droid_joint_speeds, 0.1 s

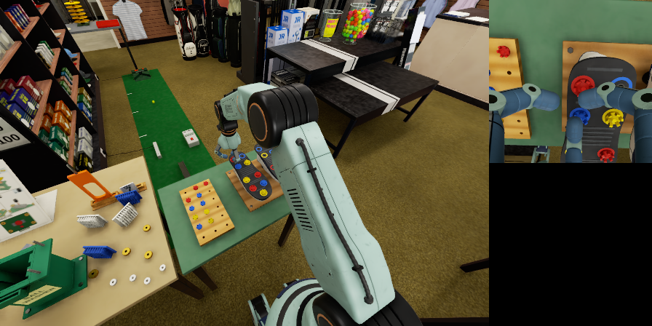R joints -5 44 73 -1 55 113, 598 52 158, 0 0 -100, -30 -95 0, 25, tips 0 -21 131, 18 7 132, -16 15 133. Torso joints 285. Base. Camera 45 184 773, 62 -22 -76, -34 -94 0

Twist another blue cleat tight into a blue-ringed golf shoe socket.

[-0.28, -0.40, 0.58, -0.03, -0.16, -1.16, 0.77, 0.000, -0.014, 0.007, 0.000, 0.000, 0.000, -0.002, -0.012, 0.001, 0.000, 0.000, 0.000, 0.00]
